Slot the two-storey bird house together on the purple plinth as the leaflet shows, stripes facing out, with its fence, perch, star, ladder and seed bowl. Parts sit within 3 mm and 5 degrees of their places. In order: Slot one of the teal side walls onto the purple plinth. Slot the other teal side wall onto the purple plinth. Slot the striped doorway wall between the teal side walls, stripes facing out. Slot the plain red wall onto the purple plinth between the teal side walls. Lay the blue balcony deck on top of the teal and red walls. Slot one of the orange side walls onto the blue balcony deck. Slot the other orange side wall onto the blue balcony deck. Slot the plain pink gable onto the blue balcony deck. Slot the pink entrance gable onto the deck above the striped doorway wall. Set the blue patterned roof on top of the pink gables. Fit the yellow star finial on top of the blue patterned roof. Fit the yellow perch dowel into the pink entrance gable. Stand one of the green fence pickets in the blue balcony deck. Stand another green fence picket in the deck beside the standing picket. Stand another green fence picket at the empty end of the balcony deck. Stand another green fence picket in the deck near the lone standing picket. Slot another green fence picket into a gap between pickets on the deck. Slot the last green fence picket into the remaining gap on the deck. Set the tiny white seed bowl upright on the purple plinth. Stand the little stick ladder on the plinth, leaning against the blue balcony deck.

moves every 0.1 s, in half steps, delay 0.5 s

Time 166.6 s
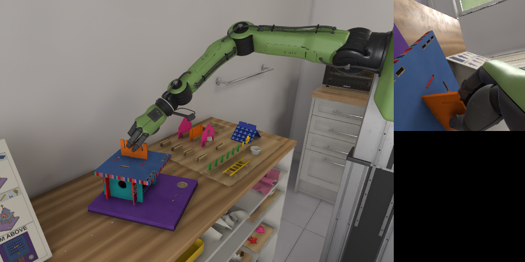C523 R454599450440579510471490405009t514534625i524557625m506558626r490543556e539522502

Rr500499502
hold
hold
R500496498
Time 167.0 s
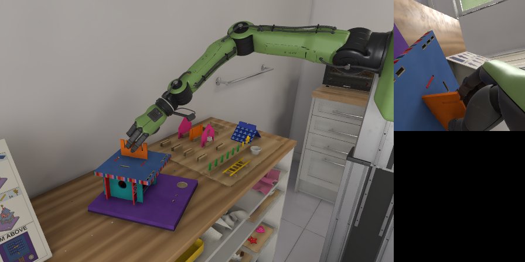C523 R454599450440579510471490405018t515530625i524563625m506563626r490541563e539522502

R500486500e500486500
R502472500e500472500
R502458500e500460500
R502448500e500454498
R502442500e497450496
R504446501e500452498
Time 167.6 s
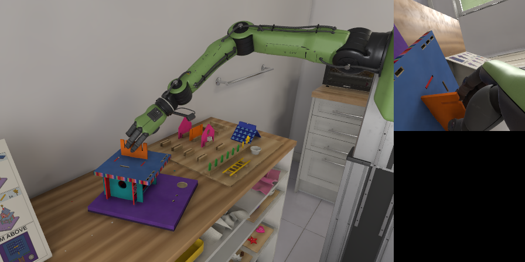C523 R454599449440579510471490405018t515530625i524563625m506563626r490540566e539521502

R504450501e500454500
R506452503e500456500
R506452503e500456500
R506450503e500456500
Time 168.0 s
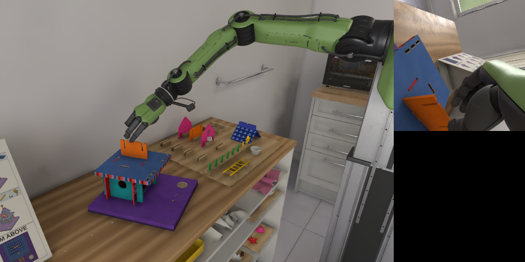C523 R454589449440579510471490405018t515530625i524563625m506563626r490540566e539513502

R504452501e500456500
R504458501e500458502
R504472501e500468502
hold
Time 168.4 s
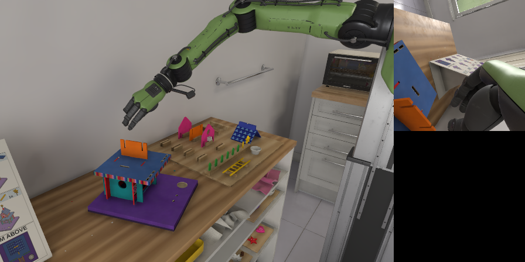C523 R454579449440579510471490405018t515530625i524563625m506563626r490540566e539503501

hold
hold
hold
hold
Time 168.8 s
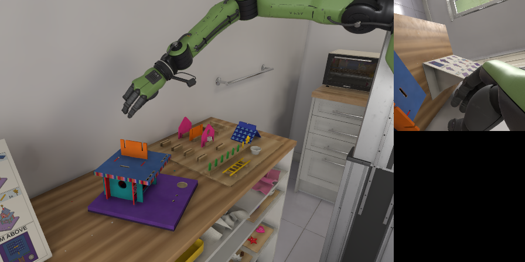C523 R454570449440579510471490405018t515530625i524563625m506563626r490540566e539493502

R502498500 B499500500
B490500500
B475500500
B460500500
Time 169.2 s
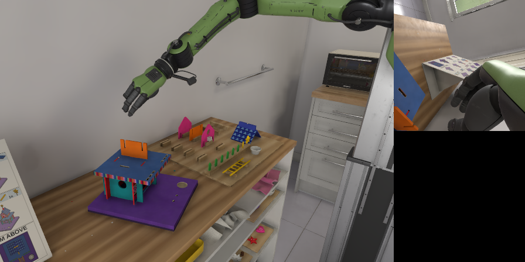C523 R454570450440579510471490405018t515530625i524563625m506563626r490540566e539492502

B450500500
B445500500
B446500500
B452500500
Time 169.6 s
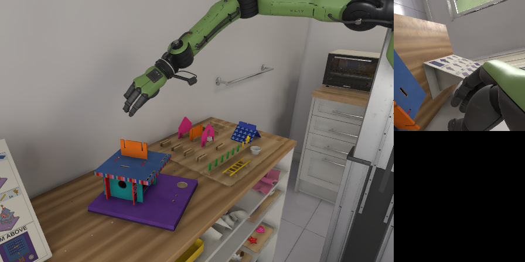C523 R455570451440579510471490405018t515530625i524563625m506563626r490540566e540492503

B464500500
B479500500
R497502494502500500500
hold
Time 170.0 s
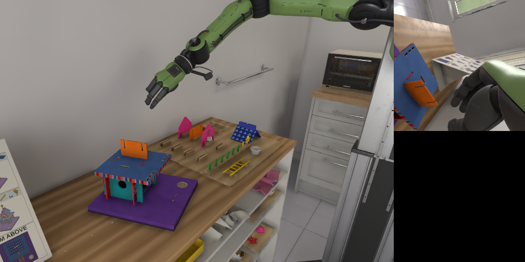C523 R469569470440579510471490405018t515530625i524563625m506563626r490540566e552492519

hold
hold
hold
hold
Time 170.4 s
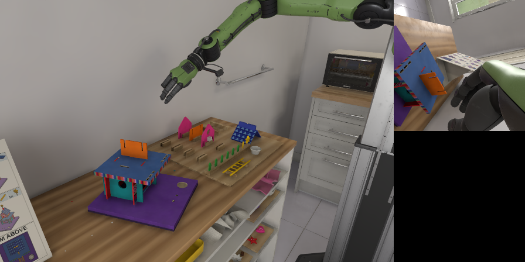C523 R477569481440579510471490405018t515530625i524563625m506563626r490540566e561492532

hold
hold
hold
hold
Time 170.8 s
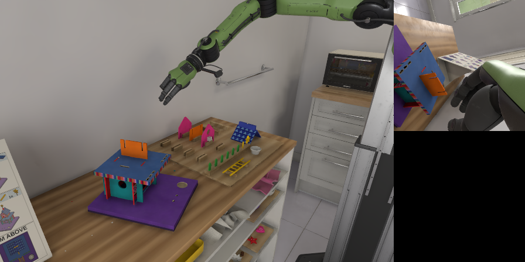C523 R477570479440579511471491405018t515530625i524563625m506563626r490540566e561491532

R490494515499506508500
R476490531500512514500
R466490547501518520500
R461492556501524522500
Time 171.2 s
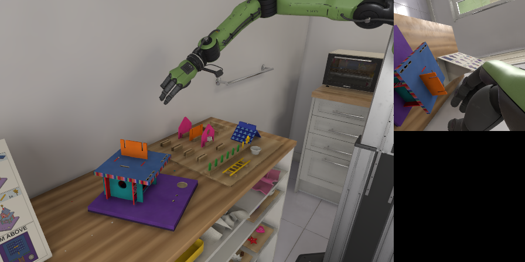C523 R477569480440579510471491405018t515530625i524563625m506563626r490540566e561491532

R464498561499530520500
R468502565498532516500
R474508564500534512500
R478510563499534510500
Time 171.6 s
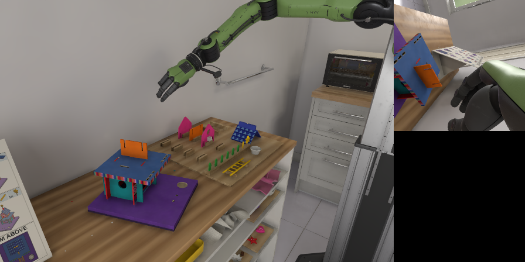C523 R473568484435575514466488407018t515530625i524563625m506563626r490540566e562494534

R484516563497536506500
R490520562497536504500
R494524559496536503500
R499526555496534501500
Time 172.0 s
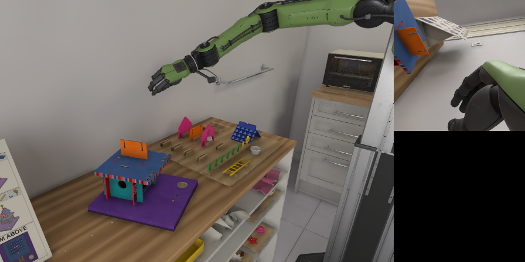C523 R465567498430566529448482416018t515530625i524563625m506563626r490540566e566505539

R503530554494536499500
R507530552494536499500
R512534547494534497500
R516534544493534495500
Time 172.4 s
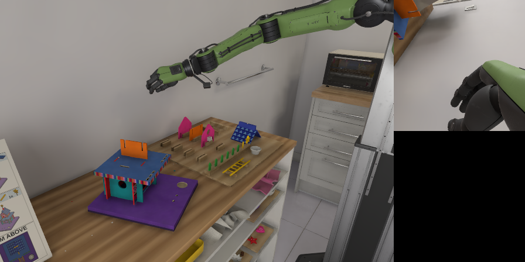C523 R462571513438564545429478433018t515530625i524563625m506563626r490540566e569515539

R520536544493536495500
R524536541493534495500
R529538536493534495500
R533540534493534493500
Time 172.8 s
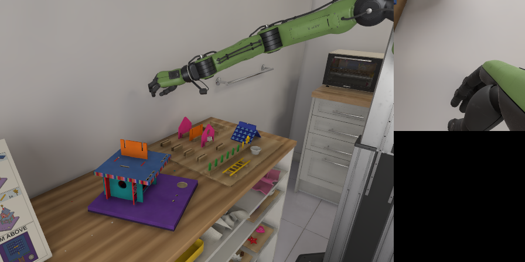C523 R464578525452567557414476455018t515530625i524563625m506563626r490540566e571524537

R534540530493534493500
R538542527493534493500
R539540523493534493500
R541540519493534493500
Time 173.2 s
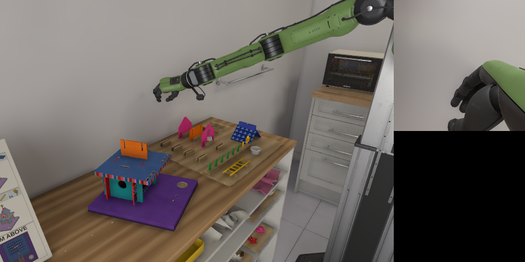C523 R469587534470572563404478480018t515530625i524563625m506563626r490540566e572531533

R547540516495536493500
R548538514495536493500
R550538511495534493500
R551538507497534492500
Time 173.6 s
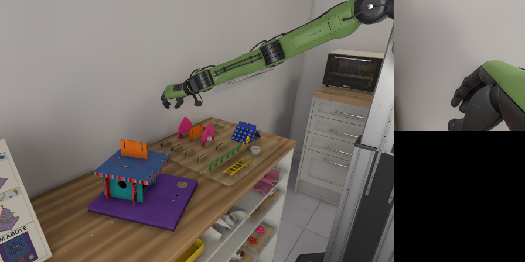C523 R477597541491577564402483506018t515530625i524563625m506563626r490540566e572536529

R553536503497534490500
R553532501497534492500
R542524498499526494500
R528514498499518496500
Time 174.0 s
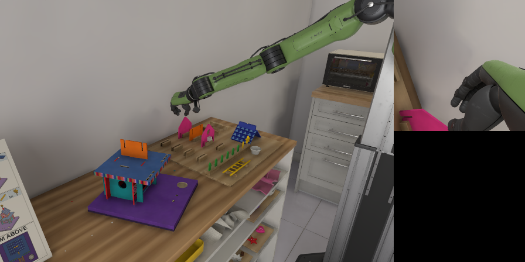C523 R487605544512579560406489533018t515530625i524563625m506563626r490540566e573541523

R514506500
hold
hold
hold
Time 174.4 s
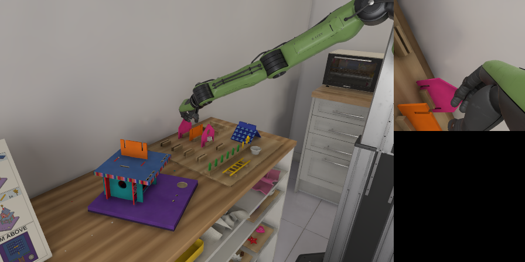C523 R499613545530580553417495555018t515530625i524563625m506563626r490540566e573544518

R500504498
R500516498e498518498
R500534500e498534498
R500542500e498544498
R498538500e498540498
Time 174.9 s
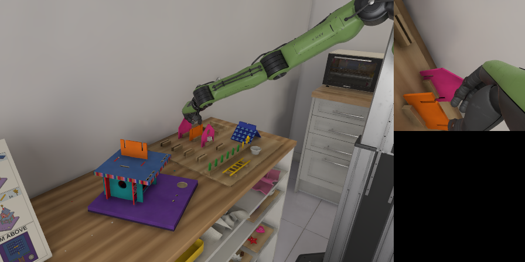C523 R502615545534579551420496559018t515530625i524563625m506563626r490540566e573545516

R500526500e498528498
R500508500500500500500
hold
R502498500
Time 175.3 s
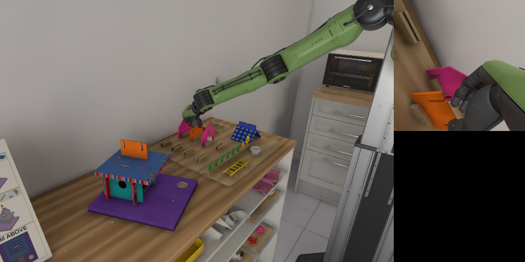C523 R502620545534579551420496559018t515530625i524563625m506563626r490540566e573549516

hold
hold
Rt500506500i500495500m500494500
hold
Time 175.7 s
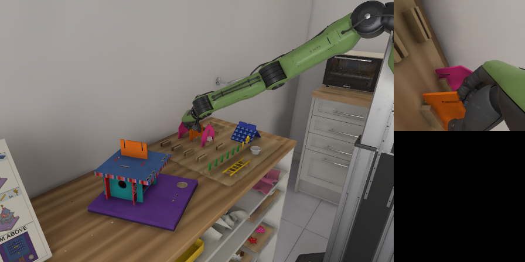C523 R502624545534579551420496559018t515530625i524563625m506563626r490540566e573555516

Rt500506500i500494500m500494500
Rt500506500i500494500m500494500
Rt500505500i500494500m500494500
Rt500506500i500494500m500494500
Rt501505498i499498499m500498498
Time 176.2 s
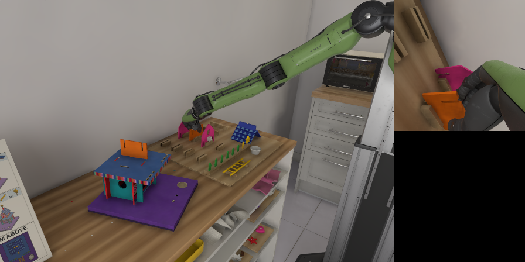C523 R502624545534579551420497559016t515531625i524562626m506562626r490540566e573555516

Rt501510496i498497498m500497497r500501498
Rt502514494i498495497m499495496r500500497
Rt502512495
Rr500500497
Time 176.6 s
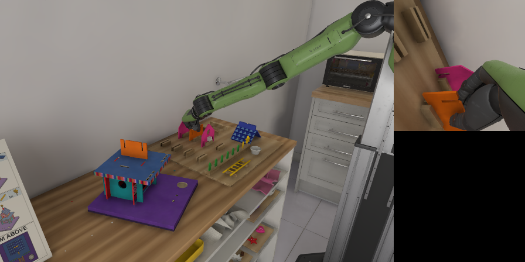C523 R502624545534579551420497559002t515538625i524555626m506554626r490540566e573555516

R500496500r500500497
R500484500e500486498
R500470498r500501497e500470498
R502462500e500462500
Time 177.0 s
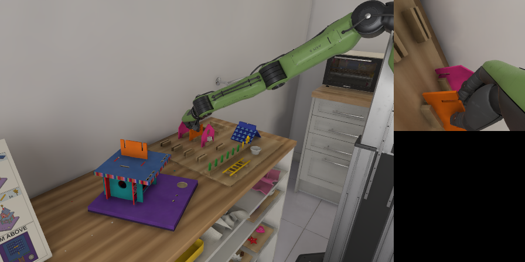C523 R502624545534579551420497559000t515540624i524554626m507554625r490540564e573555516

R504468499e500468500
R502482500t501511497r500501498
hold
hold
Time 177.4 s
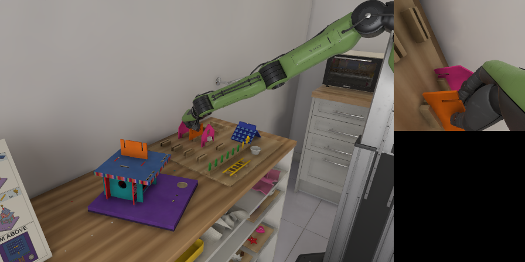C523 R502623545534579551420497559000t515539624i524554626m506554625r490540561e572554516

Rr500501498
hold
hold
R489494491497496504500
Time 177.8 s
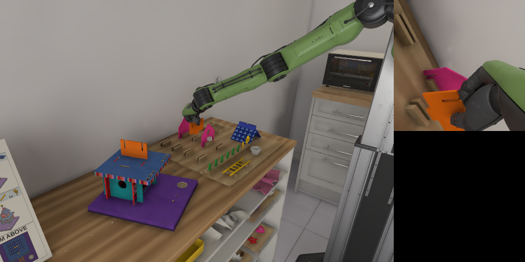C523 R502616545534579551420496559000t515539624i524554626m506554625r490542558e573547516

R471492480493488509500
R454486470492482515500
R445478465490478519500
R443470463490474519500
